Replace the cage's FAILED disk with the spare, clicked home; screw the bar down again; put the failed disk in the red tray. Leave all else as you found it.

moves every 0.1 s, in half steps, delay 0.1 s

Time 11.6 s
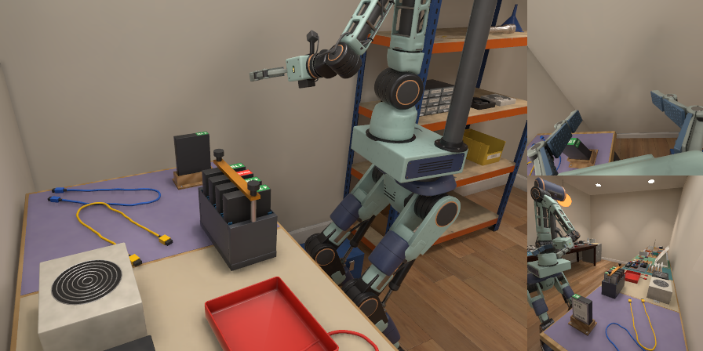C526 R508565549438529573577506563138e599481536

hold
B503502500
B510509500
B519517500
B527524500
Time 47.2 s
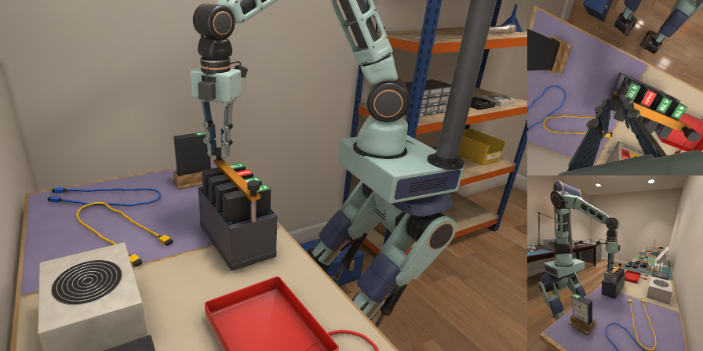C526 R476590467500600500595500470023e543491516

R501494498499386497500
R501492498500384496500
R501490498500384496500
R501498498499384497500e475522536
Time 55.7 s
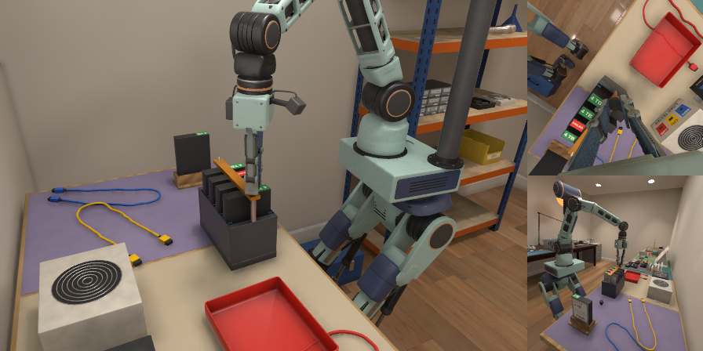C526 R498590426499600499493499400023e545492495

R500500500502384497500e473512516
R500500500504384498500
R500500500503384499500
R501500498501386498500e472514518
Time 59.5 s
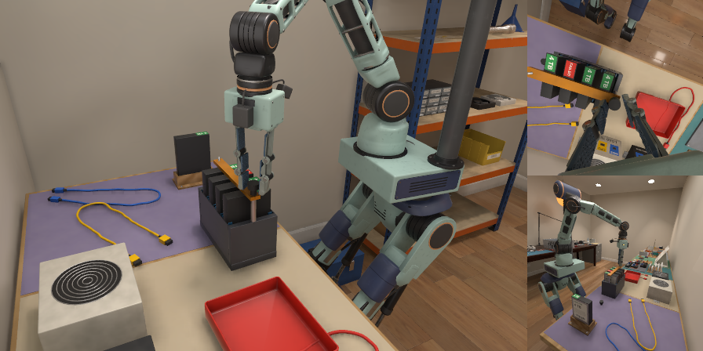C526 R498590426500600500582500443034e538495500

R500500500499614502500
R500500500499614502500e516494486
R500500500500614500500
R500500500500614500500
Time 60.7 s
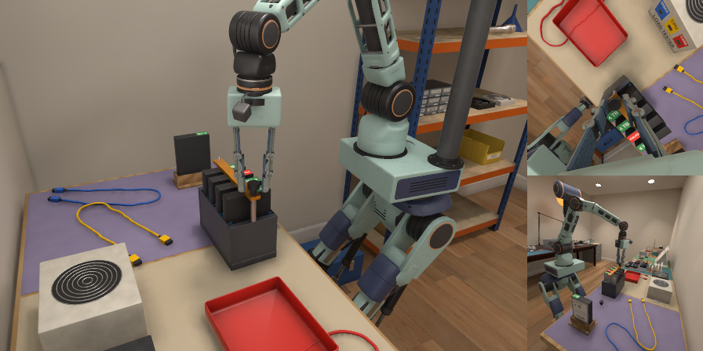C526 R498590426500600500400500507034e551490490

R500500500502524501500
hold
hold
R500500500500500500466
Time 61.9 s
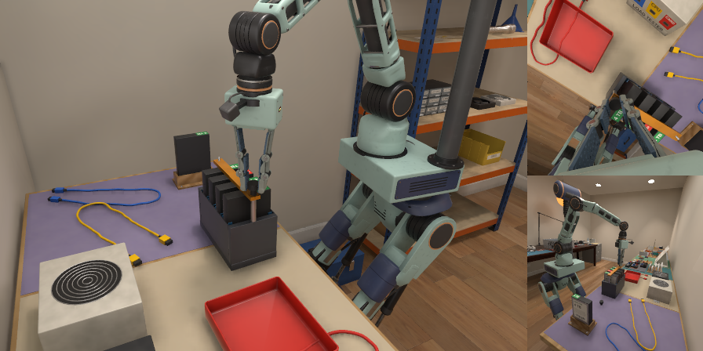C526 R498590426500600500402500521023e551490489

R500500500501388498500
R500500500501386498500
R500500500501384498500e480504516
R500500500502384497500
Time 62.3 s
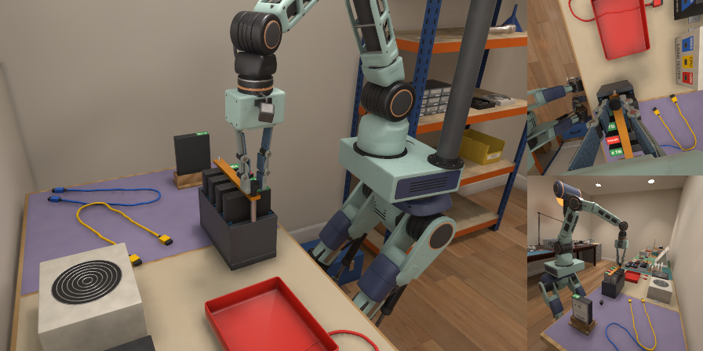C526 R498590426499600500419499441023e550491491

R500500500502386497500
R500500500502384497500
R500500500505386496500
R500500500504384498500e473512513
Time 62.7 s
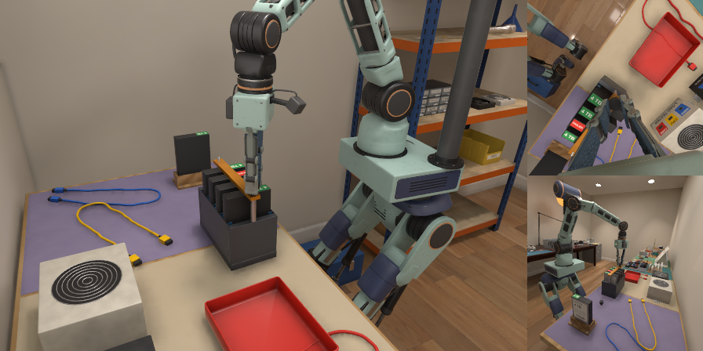C526 R498590426499600499493498400023e546491495

R500500500504386498500
R500500500503384499500
R503500499503386499500
R503500499503386499500e472514518
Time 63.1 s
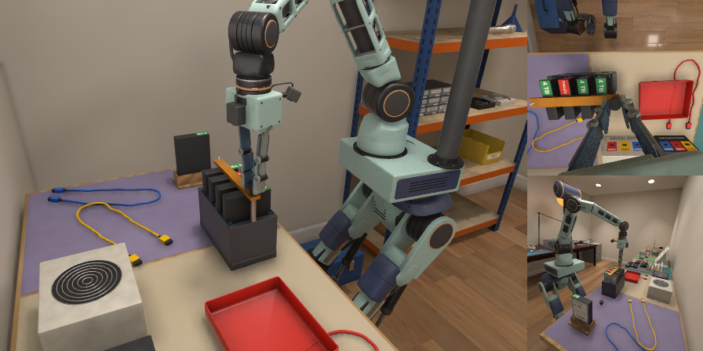C526 R498590426500600499572499431023e541493498

R503500499503384499500
R502500501501386498500
R500500500501386498500
R501500498501386498500e465524521
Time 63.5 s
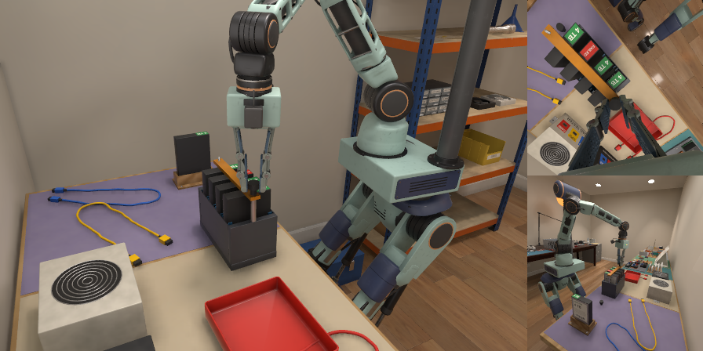C526 R498590426500600500598500522023e534497503

R501500498501386498500
R501500498502386497500
R501500498502384497500e459532519
R501500498502386497500
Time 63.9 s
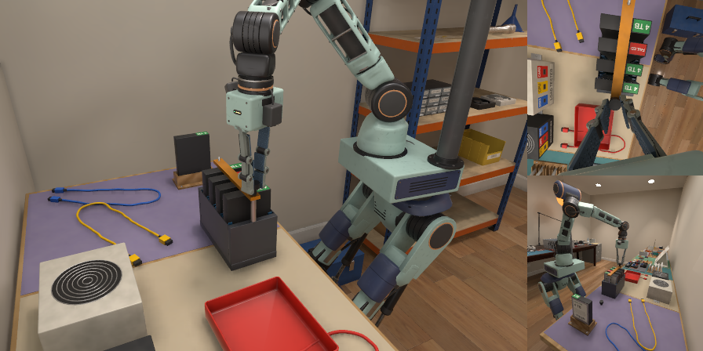C526 R498589426499600500556501583023e528501507

R501500498503386495500
R502502497503392495500e460540510
R502502497502434497500
R502502497501476498500
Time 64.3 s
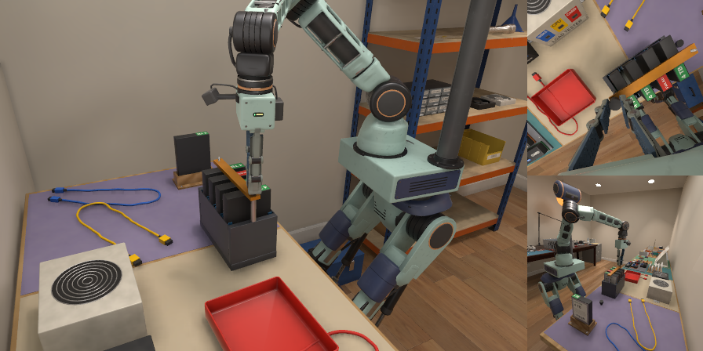C526 R498589427500600500477500597023e519509511

hold
hold
R502502497501502498511
hold
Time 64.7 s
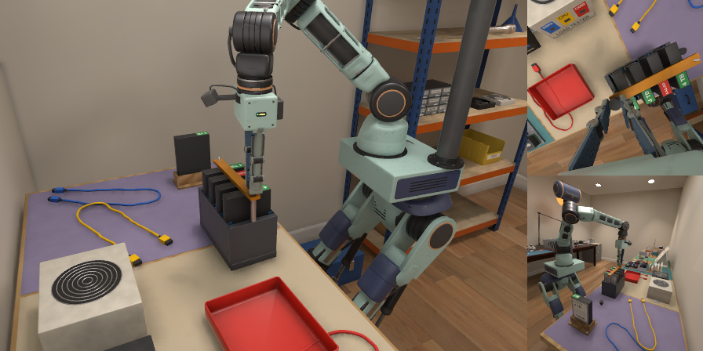C526 R498589427500600500475500597023e519510511

hold
hold
R500500500500508500500
R500500500502548501500
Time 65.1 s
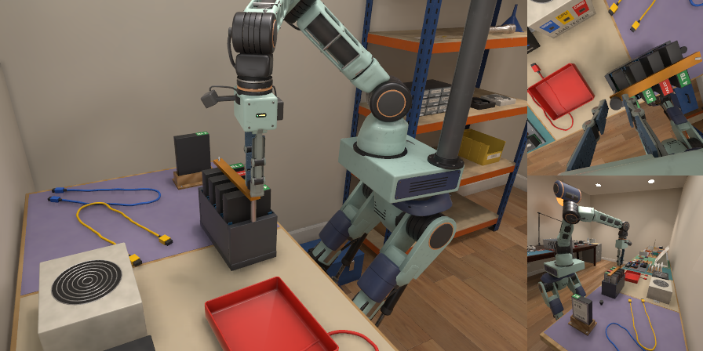C526 R498589426500600500476500597034e519510511

R500500500501592503500
R500498500499614502500e535466486
R499498502499616502500
R499500502499614502500
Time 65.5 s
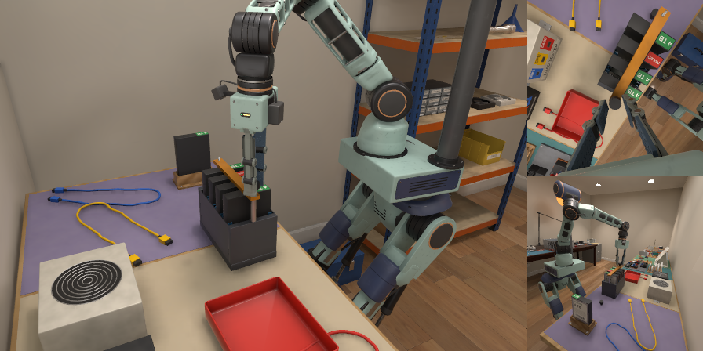C526 R498589426500600500542500591034e524505508

R500500500501614503500
R499498502501614503500e529480481
R497498501499614502500
R499500502499614502500
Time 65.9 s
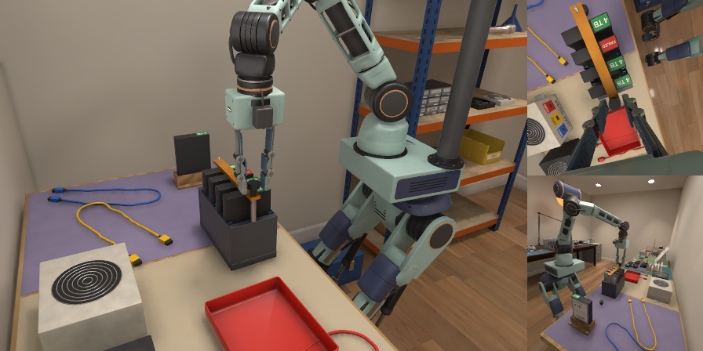C526 R498590426500600500597500525034e532499504

R501500498499614502500
R503500499499616502500
R499500502499614502500
R499500502499616502500
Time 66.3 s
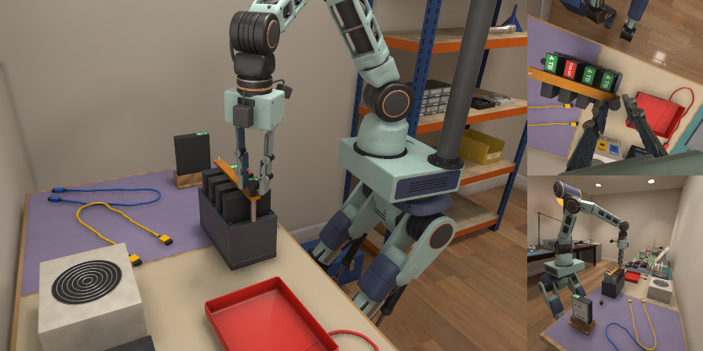C526 R498590426500600500582500442034e539495499

R500500500499614502500e516492486
R500500500500616500500
R500500500500616500500
R500500500499616502500
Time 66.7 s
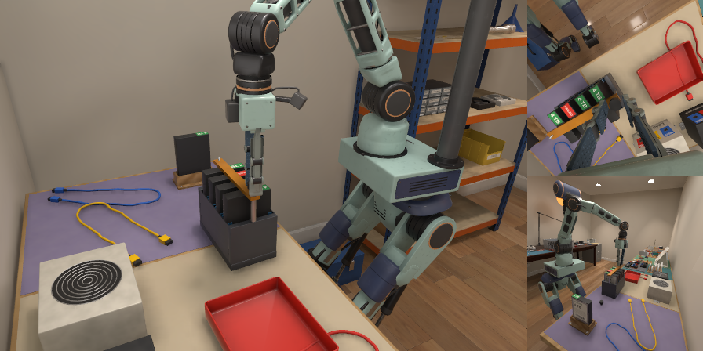C526 R498590426501600500508500400034e543493496

R500500500501614503500
R500500500501614503500
R500500500499614502500
R500500500499614502500
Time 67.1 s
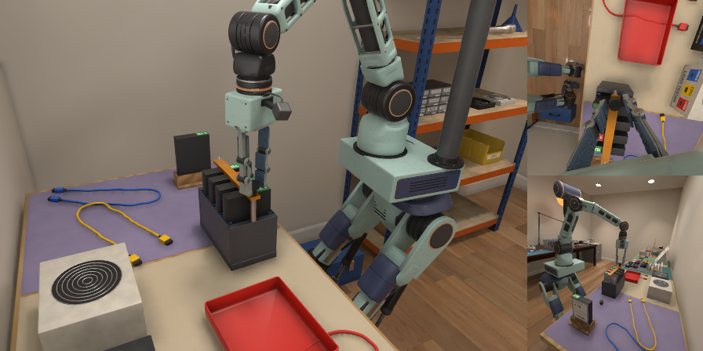C526 R498590426500600500429500430034e548491492

R499500502499614502500e510498492
R500500500499614502500
R502500501499606502500
R501500498500564500500
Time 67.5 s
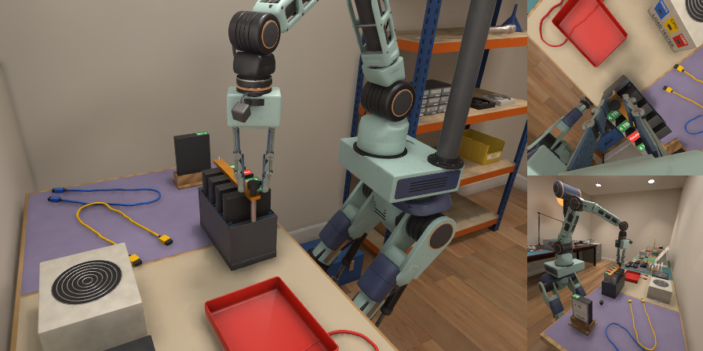C526 R498590426500600500400500508034e551490490

R500500500500522500500
R499500502500504500500
hold
R500500500500500500466
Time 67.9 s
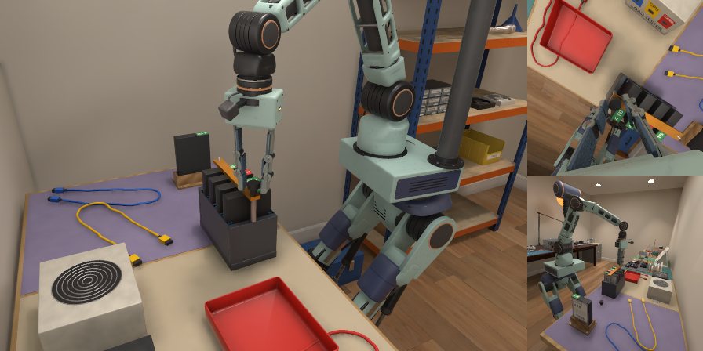C526 R498590426500600500404500527034e552490489

hold
hold
hold
hold
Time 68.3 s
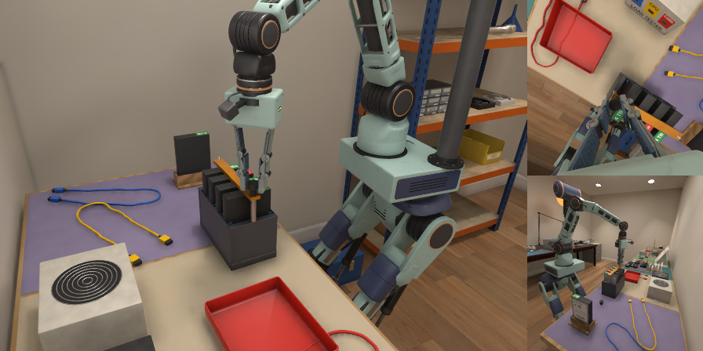C526 R498590426500600500404500527023e552490489

hold
R500500500500492500500
R500500500500450500500
R500500500501408498500
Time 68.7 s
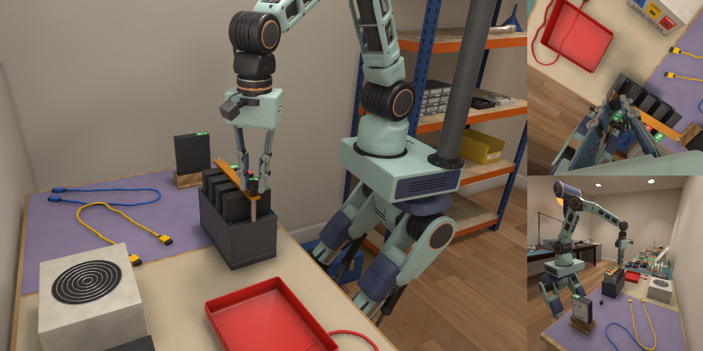C526 R498590426500600500402500520023e552490489

R500500500501388498500
R500500500501388498500
R500500500501386498500e480506516
R500500500501384498500
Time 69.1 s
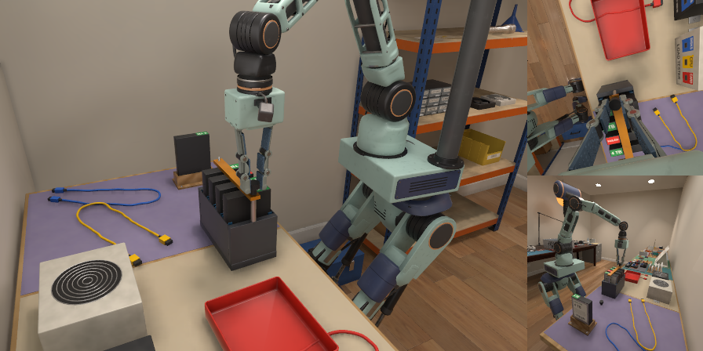C526 R498590426499600499419499441023e550490491

R500498500502386497500
R500498500504386498500
R500498500504384498500
R500498500502386497500e473510516
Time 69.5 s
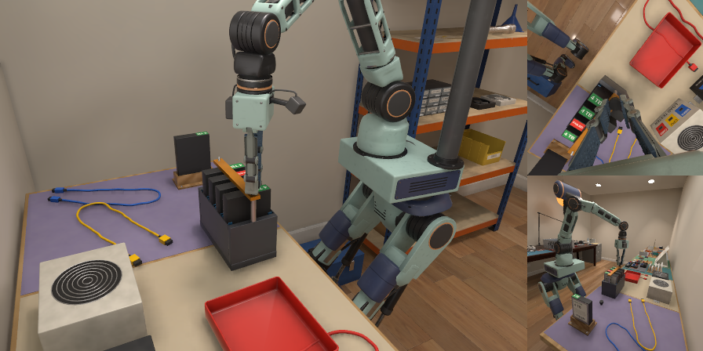C526 R498590426500600499493499400023e546492495

R500498500502384497500
R500498500503386499500
R503498499503386499500e475512517
R503498499503384499500
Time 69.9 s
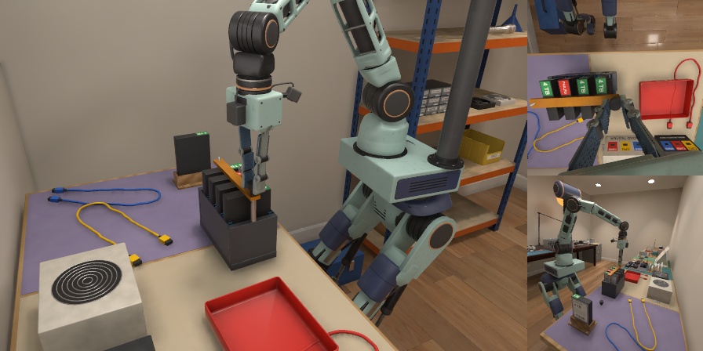C526 R498590426500600499579500439023e539494499

R502498501501386498500
R500498500501386498500
R501498498501386498500e467520519
R501498498501384498500
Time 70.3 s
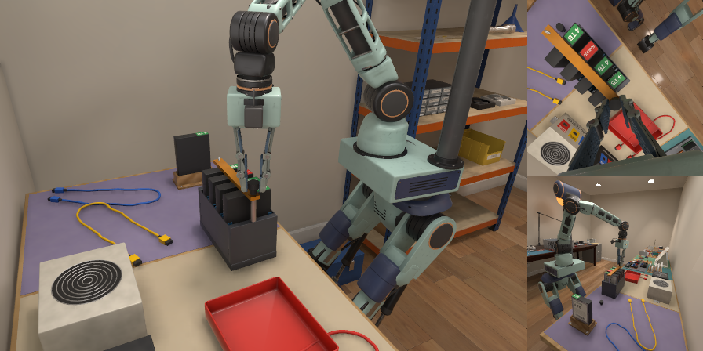C526 R498590426500600500600500510023e535496502

R501500498502384497500
R501500498502384497500e462530519
R501500498502384497500
R501500498500386496500
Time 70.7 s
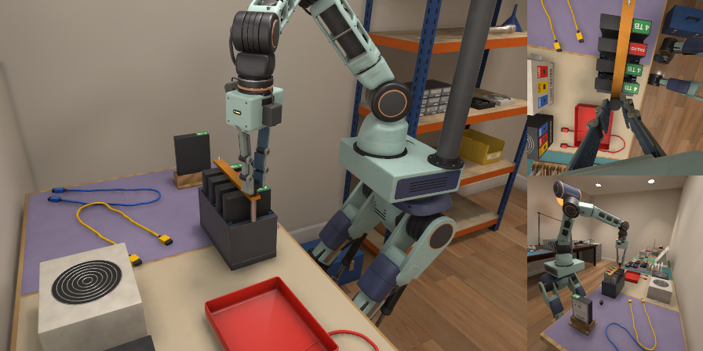C526 R498589426499600500556501583023e528501507

R501500498502386497500e457538515
R502500497502394497500
R502500497502434497500
R502500497501476498500
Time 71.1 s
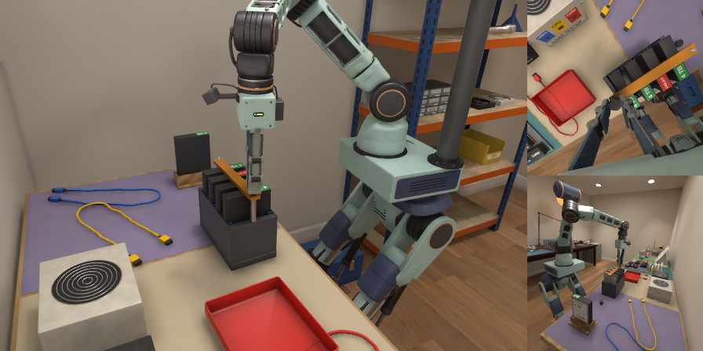C526 R498589426499600500480500598023e520508511

R502500497501496498500
hold
R502500497501500498511
hold
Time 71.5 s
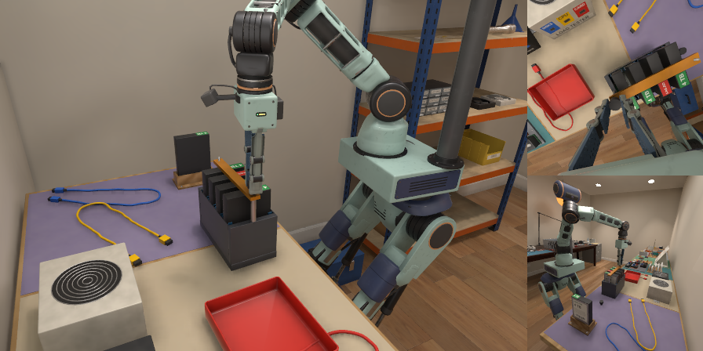C526 R498589426500600500475500597023e519509511

hold
hold
R500500500500510500500
R500500500500550500500
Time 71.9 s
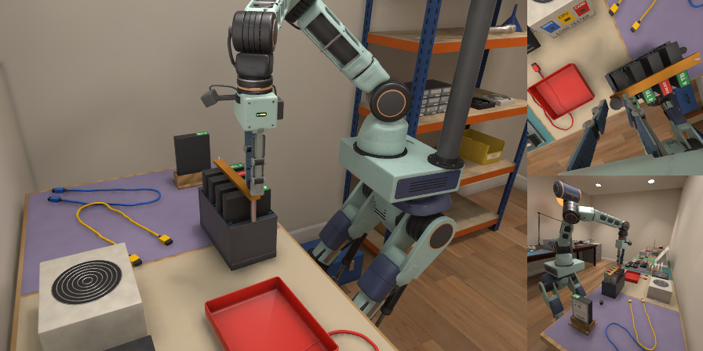C526 R498589426500600500476500597034e519509510

R499500502501592503500
R499500502501612503500e534468484
R502500501499614502500
R500500500499614502500
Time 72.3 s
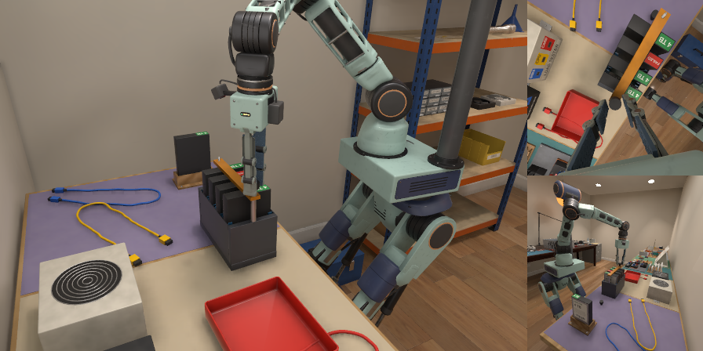C526 R498589426500600500542500591034e524504508

R499498502499616502500
R500498500499616502500e531478482
R500498500499614502500
R499500502500614500500
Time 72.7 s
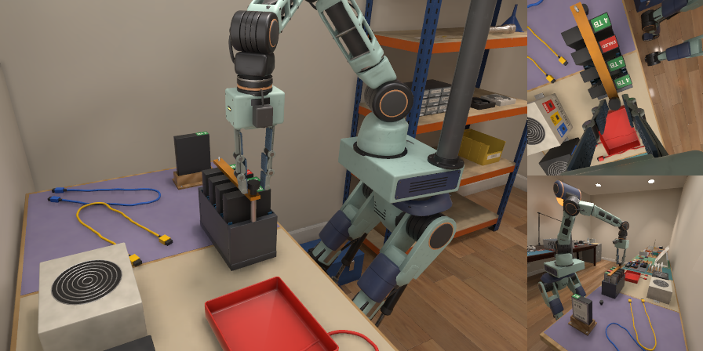C526 R498589426500600500599500516034e534497503

R500500500500616500500
R500500500501614503500
R500498500501614503500
R500500500499614502500e520490487
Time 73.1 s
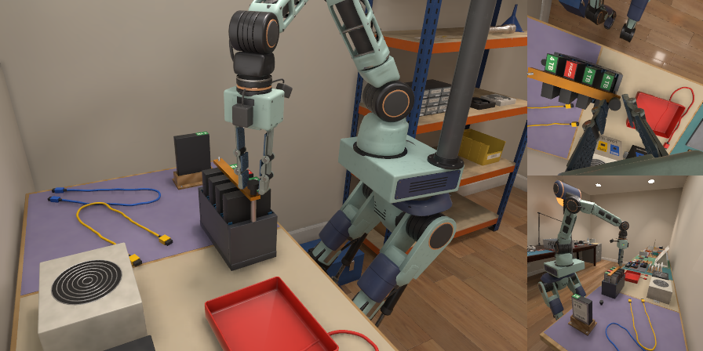C526 R498590426500600500582500443034e539494499

R497500501499616502500
R499500502499614502500
R501500498499612502500
R500500500499614502500
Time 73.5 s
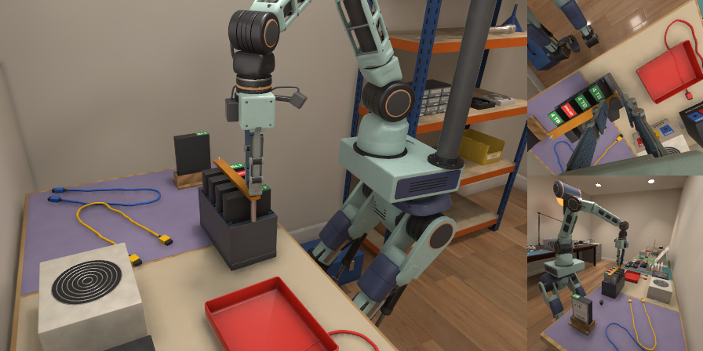C526 R498590426500600500509500400034e544492496

R500500500500616500500
R502500501500614500500
R500500500501614503500e513496491
R500500500501614503500
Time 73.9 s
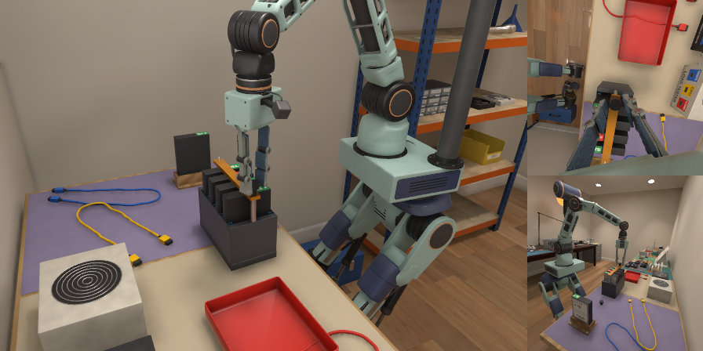C526 R498590426500600500429500430034e548491492

R499500502499614502500
R500500500499614502500
R500500500499606502500
R501500498500566500500
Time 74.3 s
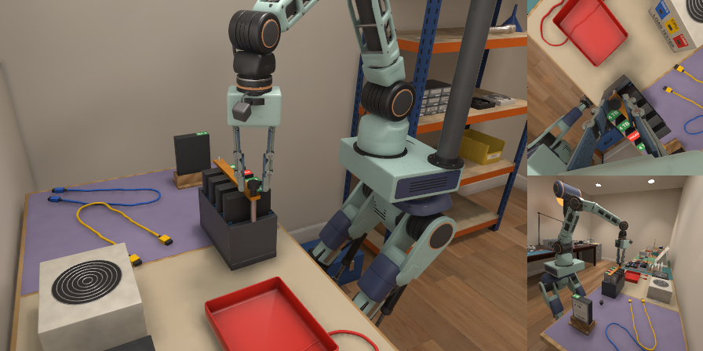C526 R498590426500600500400500508034e551490490

R500500500500524500500
hold
hold
R500500500500498500466
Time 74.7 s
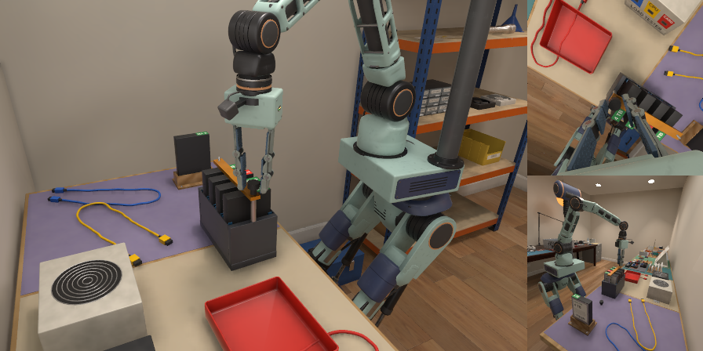C526 R498590426500600500404500527034e552490489

hold
hold
R500500500
hold
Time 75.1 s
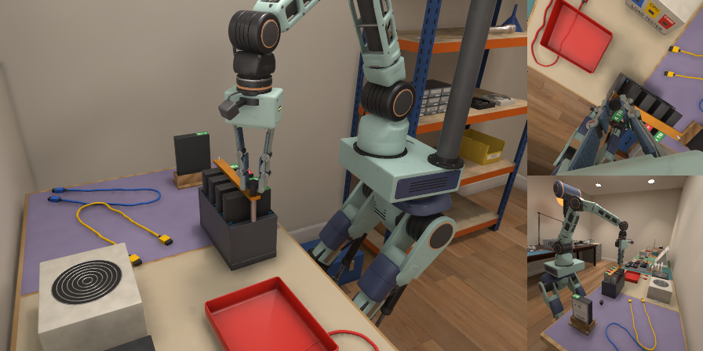C526 R498590426500600500404500527023e552490489

hold
R500500500500492500500
R500500500500452500500
R500500500501410498500
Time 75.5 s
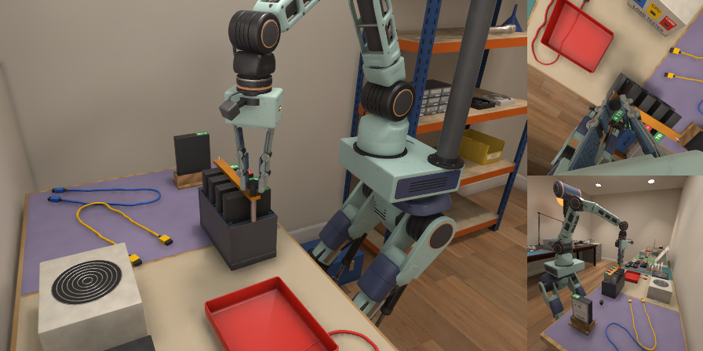C526 R498590426500600500402500520023e552490489

R500500500501388498500
R500500500501386498500e482504517
R500498500501384498500
R500498500501386498500
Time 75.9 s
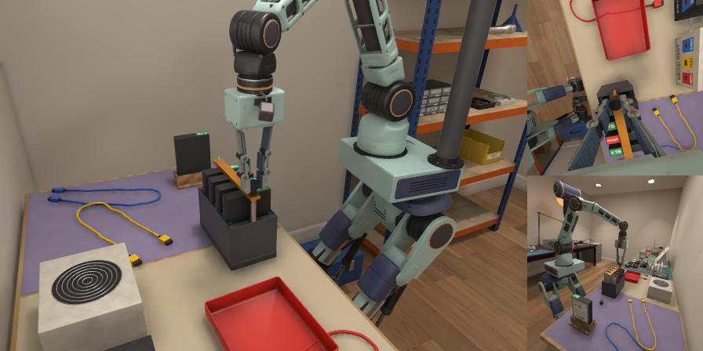C526 R498590426499600499419499441023e549491491

R500498500502384497500
R500498500502384497500
R500498500504386498500e476510515
R500498500504384498500
